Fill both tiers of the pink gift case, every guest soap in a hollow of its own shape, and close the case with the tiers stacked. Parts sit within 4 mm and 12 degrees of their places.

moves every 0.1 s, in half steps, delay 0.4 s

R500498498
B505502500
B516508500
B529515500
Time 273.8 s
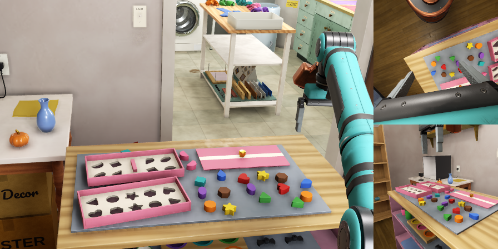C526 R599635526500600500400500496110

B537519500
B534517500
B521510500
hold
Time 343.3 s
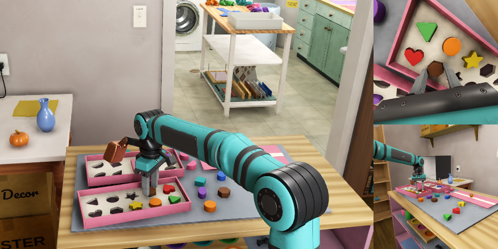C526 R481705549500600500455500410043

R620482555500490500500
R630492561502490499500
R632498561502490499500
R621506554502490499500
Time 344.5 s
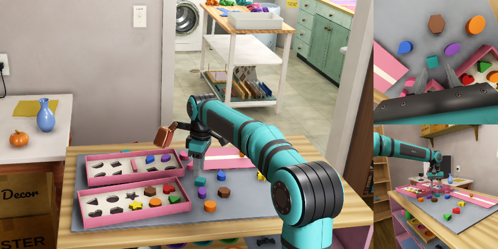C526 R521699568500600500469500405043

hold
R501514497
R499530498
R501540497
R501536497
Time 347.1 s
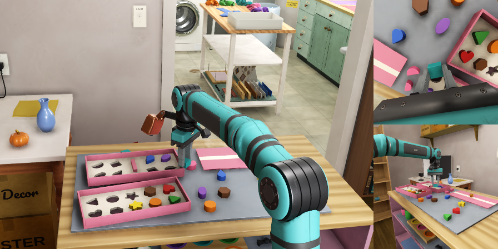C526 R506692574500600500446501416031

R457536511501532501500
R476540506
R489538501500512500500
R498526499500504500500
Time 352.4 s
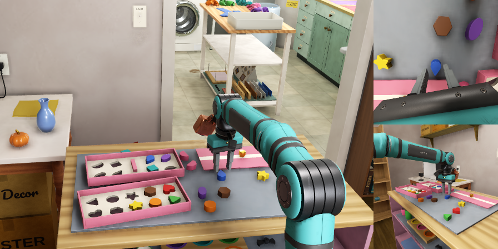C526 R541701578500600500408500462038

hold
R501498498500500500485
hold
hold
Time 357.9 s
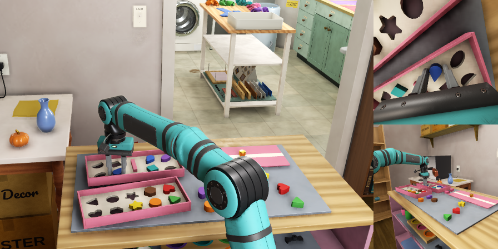C526 R451704572501600500400500506036

R512482600500458500500
R515488614500458500500
R514494619500458500500
R514502617500458500500
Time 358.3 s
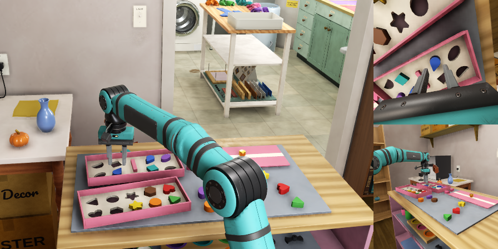C526 R452696576500600500400500498036

R513510602500458500500
R511516583500458500500
R509526561500462500500
R506532540500468500500
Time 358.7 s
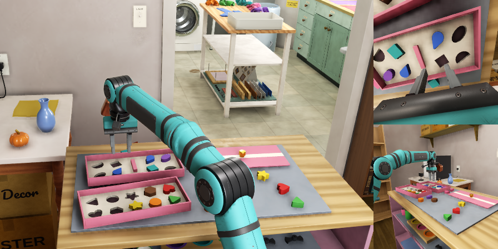C526 R453694593500600500403500475043

R504528522
R503516511502490501500
R503504502
hold
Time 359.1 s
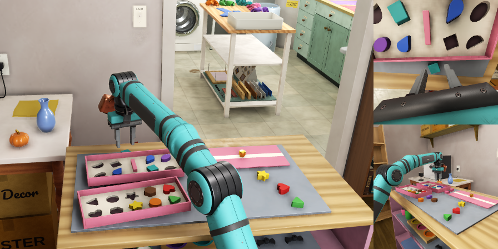C526 R455697607500600500411500454043

hold
hold
R501512498
R501528498
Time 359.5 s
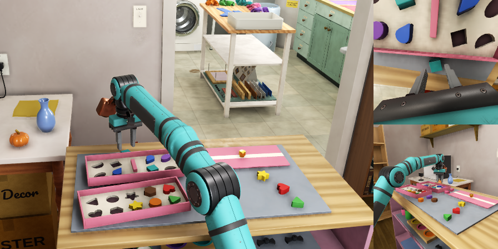C526 R455701611500600500416500446043

R501538498
R503536499
R503522499
hold
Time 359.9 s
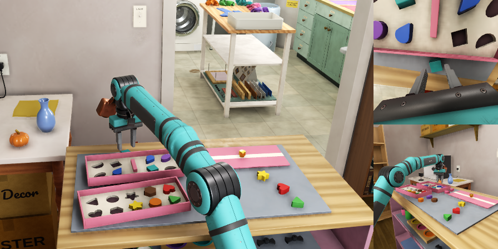C526 R455702611500600500416500446043

hold
R502498497500500500483
hold
hold
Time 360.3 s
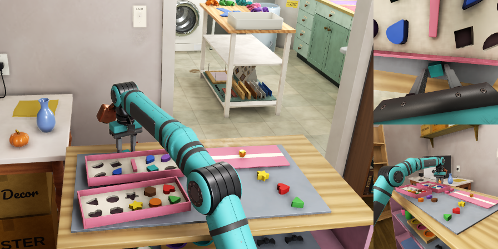C526 R455707611500600500416500446043

hold
R501492498
R501472498500500500491
R502446494
R494426472
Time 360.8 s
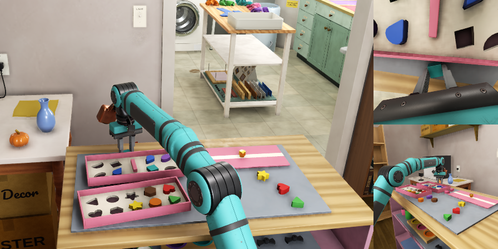C526 R455708611500600500416500446031

R485422443500498500500
R473438409500496500500
R467462388
R469498397500496500500
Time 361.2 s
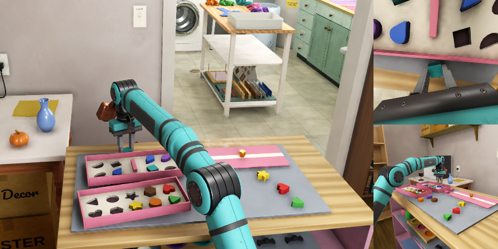C526 R455705611500600500416500446031

R477524418499496502500
R487538451
R495538475
R500524490
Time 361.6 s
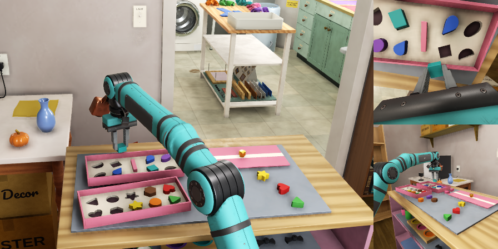C526 R451695597500600500417501445031

hold
hold
hold
R501504498
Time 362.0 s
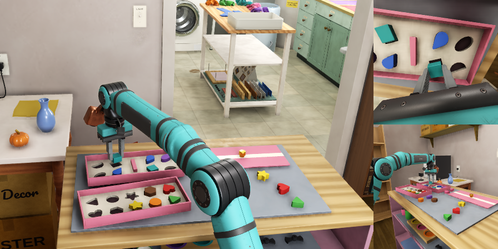C526 R448701590500600500417500443031

R501510498
R501514498
R501514498
R501510498
R501508498
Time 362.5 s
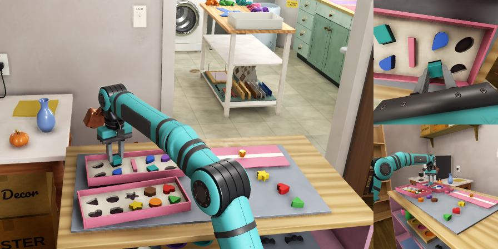C526 R448702589500600500418500443031

hold
hold
hold
hold
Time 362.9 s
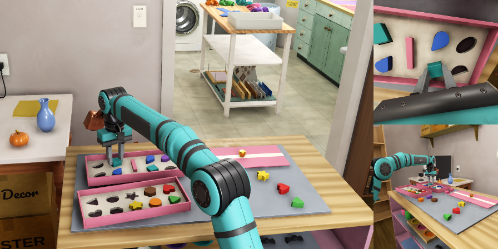C526 R448704589500600500418500443031

R501496498500498500510
R501496498500498500507
hold
hold
R502482497
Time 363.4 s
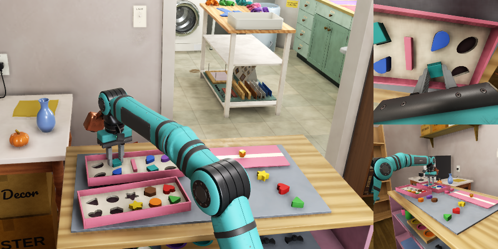C526 R448705589500600500418500443031

R502458497
R512442496
R527440497502502501500
R554452496
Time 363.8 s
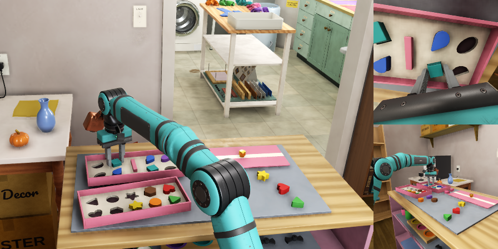C526 R448705589500600500418500443038

R582466494
R611476491500502500512
R631486490
R644490488
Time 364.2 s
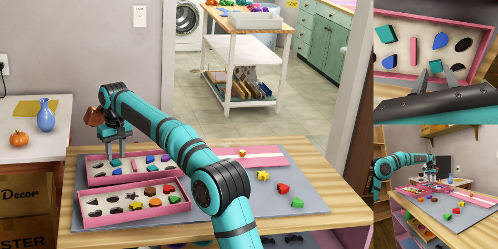C526 R449699589500600500418500443038

R650494489501502498500
R653496488
R653496488
R655496488500502500500
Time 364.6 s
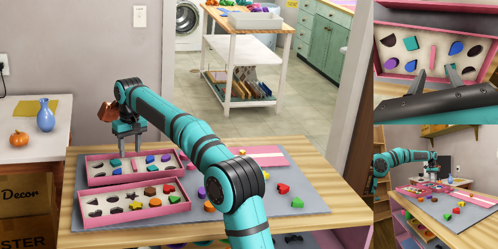C526 R463695588500600500417500444050

R655496488
R654496490
R654498489500502500500
R654496489
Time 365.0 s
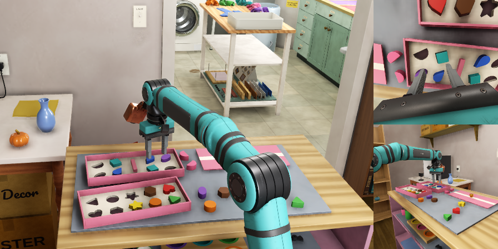C526 R487694587500600500417500444050

R654496488501502498500
R654496488501502498500
R654498488
R653498487
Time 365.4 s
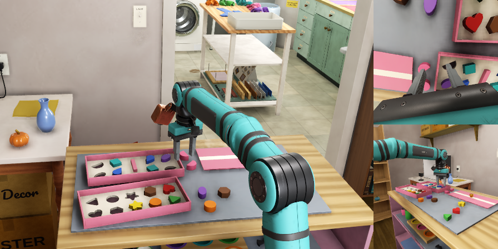C526 R511694586499600500416500445050

R652496489500502500500
R650498489
R645500488498504499500
R632506489
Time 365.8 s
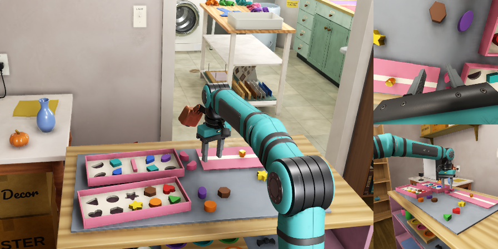C526 R532694584499600500416500446050

R614512491
R589522494501502498500
R564534495
R541534494
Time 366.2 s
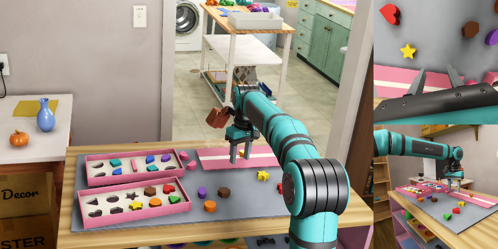C526 R558694583499600500415499447050

hold
R508510498
hold
hold
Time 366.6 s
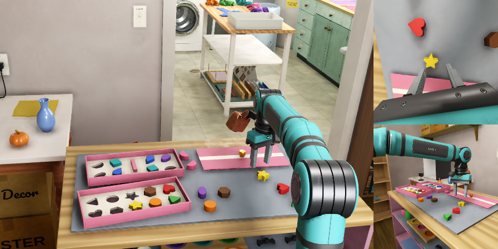C526 R574698582499600500414500448050

hold
hold
hold
hold
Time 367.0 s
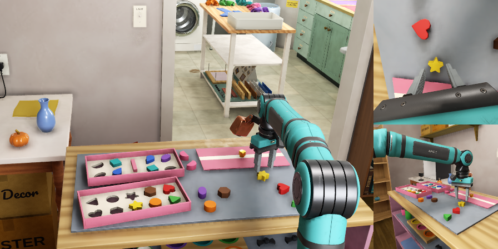C526 R577701581500600500414500448050

R497498498
hold
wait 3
R501512498
R501528498
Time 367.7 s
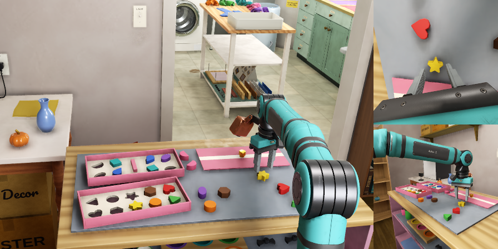C526 R576701581500600500414500448050

R501538498
R499536497
R499524497
hold
hold
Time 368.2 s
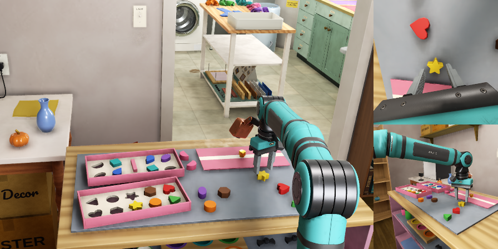C526 R576703581500600500414500448050

R501498498500500500483
hold
hold
hold
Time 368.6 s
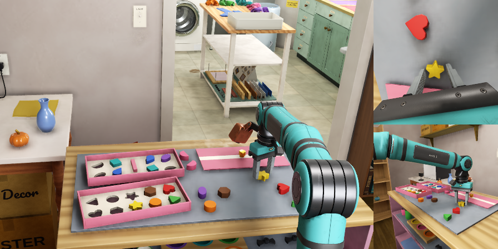C526 R576708581500600500414500448050

R499492497
R499472497500500500490
R497448498
R485428493
R466424487
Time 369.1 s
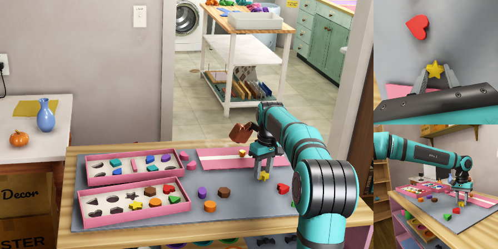C526 R576708581500600500414500448040

R437432476500498500500
R410448467
R387464460500496500500
R371478454
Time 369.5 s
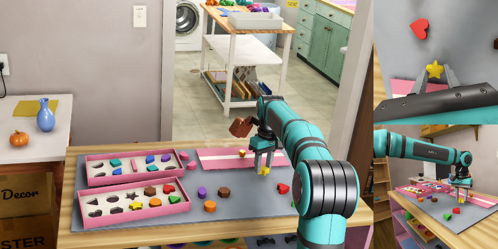C526 R575700581500600500414500448039

R362488450500496500500
R357494449
R358496448499496502500
R358498448
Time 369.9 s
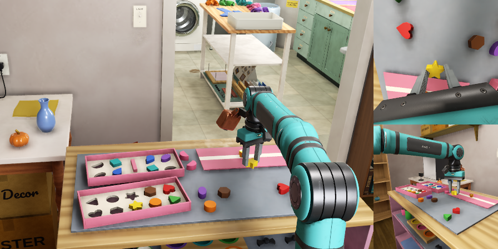C526 R562692576500600500415500447039

R357498449499496502500
R357498448
R358498448502496501500
R358498450
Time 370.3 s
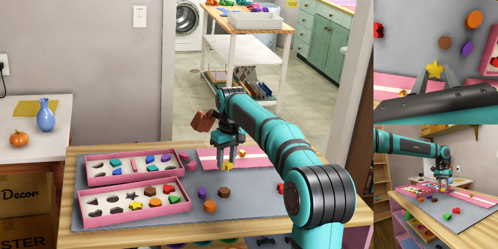C526 R542692570501600500416501446039

R359498449501496503500
R358498450
R358498449499496502500
R360498449
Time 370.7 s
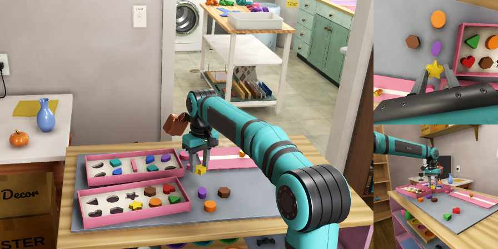C526 R517692561501600500417501444039

R365500449
R370504452499498502500
R387512459499496502500
R405522464
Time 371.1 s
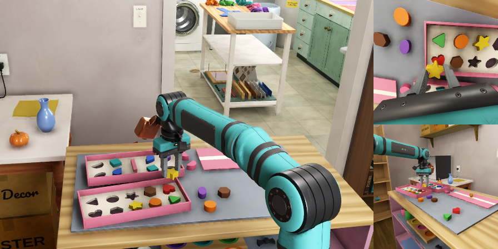C526 R494692553500600500418501443039

R431532473
R454542481502498501500
R475546489
R489540494
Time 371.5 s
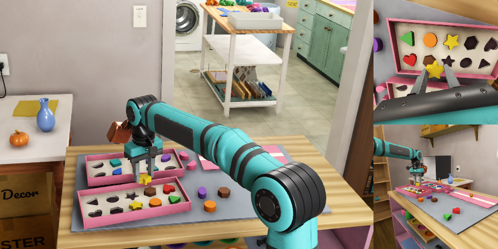C526 R474693546501600500419500441039

R498528496
hold
hold
hold
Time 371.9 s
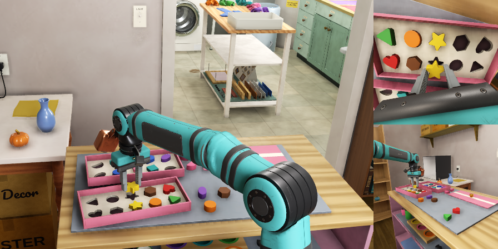C526 R467700544500600500420501440039

hold
R501496498
hold
hold
R504496498
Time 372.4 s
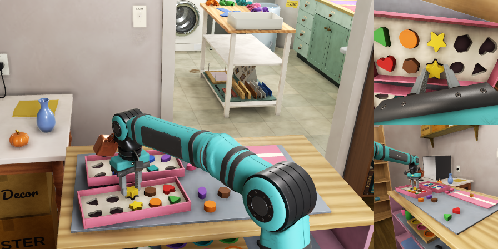C526 R466703544500600501420500440039

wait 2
R503502500
R501508498
R501512498
R501514498
R501510498
R501508498
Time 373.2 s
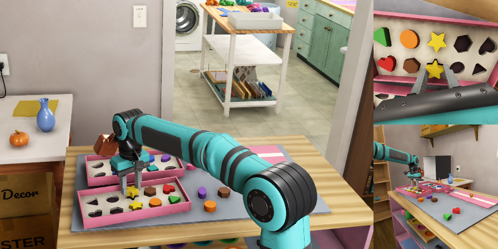C526 R466703544500600501420500440039

hold
hold
hold
hold
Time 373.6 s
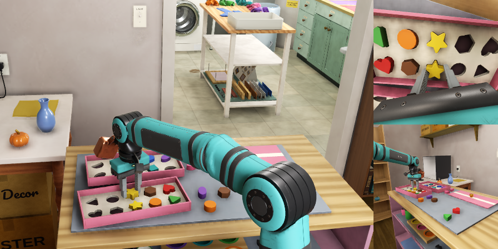C526 R466705544500600500420500440039

R504498498500500500510
R504498498500500500507
hold
R501496498
R501482498
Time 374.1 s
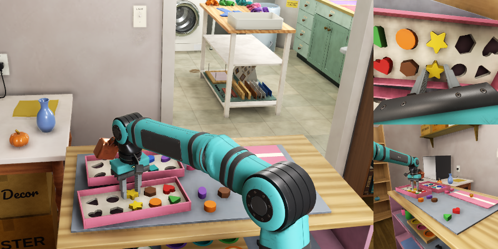C526 R466706544500600501420500440039

R501458498
R508442499
R524438501
R549448504
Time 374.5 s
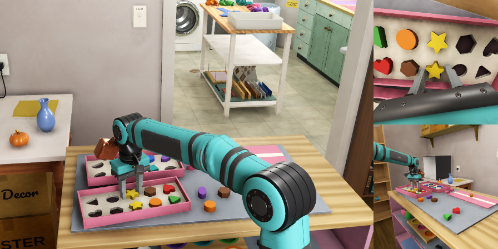C526 R467706544500600500420500440046

R576460509
R602474511500502500500
R621484515
R632488516
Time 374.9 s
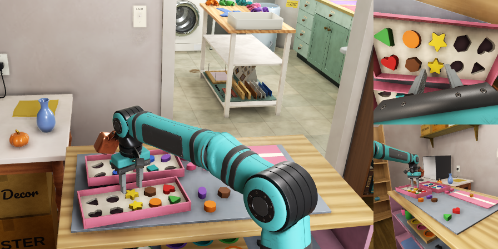C526 R467700544500600500420501440046

R639494518
R641494517
R641498517
R643496518500502500500
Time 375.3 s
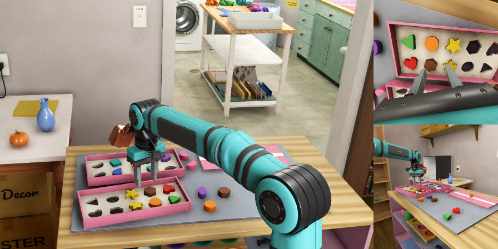C526 R478695545500600500420500441046

R641498517
R641498517
R635502514
R623506515
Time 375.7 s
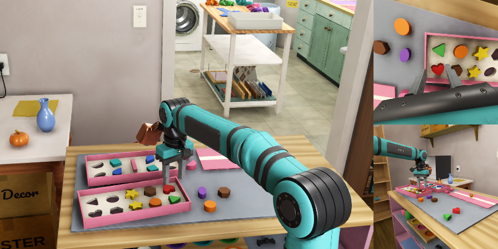C526 R502694549500600500419500441046

R607512513
R583522511
R560532506
R538534502
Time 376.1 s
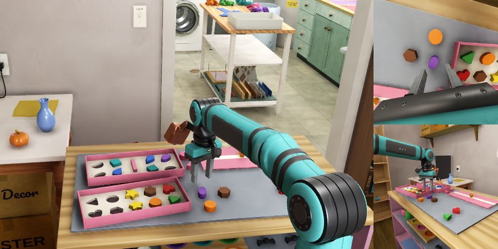C526 R524694552499600500419499442046

R520524500
hold
hold
hold
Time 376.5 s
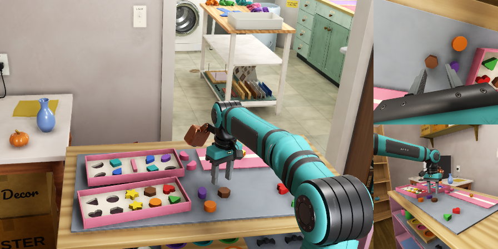C526 R538697554499600500419499442046

hold
hold
R501498498500502500500
hold
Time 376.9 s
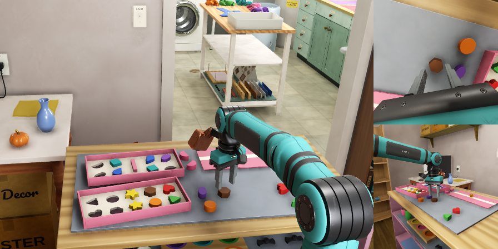C526 R541701554500600500419500442046

hold
R500498497500500500500
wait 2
R501514498
R501530498
R501540498
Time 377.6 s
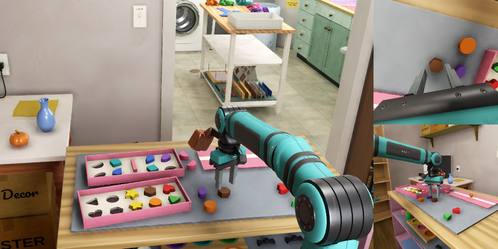C526 R541701554500600500418500442046

R501536498
R501522498
R501512498
hold
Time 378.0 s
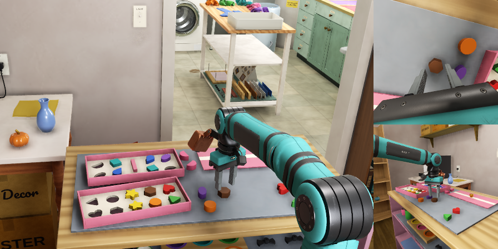C526 R541703554500600500418500442046

R501498498500500500484
hold
hold
R500498497
